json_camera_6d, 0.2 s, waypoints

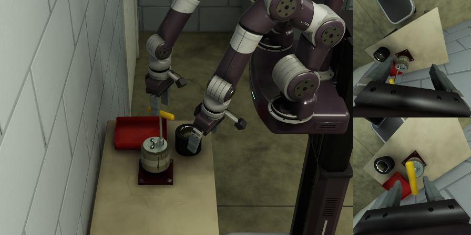R -53 -37 1790, 0 79 62, -49 53 -69, 54. L 77 60 1623, -18 63 76, -61 53 -59, 94. Base. Camera 1367, 0 -79 -61
{"right": {"position": [-0.053, -0.037, 1.790], "rotation": [0.871, 0.305, -0.384, -0.491, 0.535, -0.688], "gripper": 0.054}, "left": {"position": [0.077, 0.060, 1.623], "rotation": [0.770, 0.571, -0.287, -0.612, 0.531, -0.586], "gripper": 0.094}, "base": [0.000, 0.000, 0.000]}

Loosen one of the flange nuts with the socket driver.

{"right": {"position": [-0.054, -0.022, 1.803], "rotation": [0.871, 0.302, -0.387, -0.491, 0.532, -0.690], "gripper": 0.054}, "left": {"position": [0.076, 0.060, 1.623], "rotation": [0.770, 0.570, -0.287, -0.612, 0.531, -0.586], "gripper": 0.094}, "base": [0.000, 0.000, 0.000]}
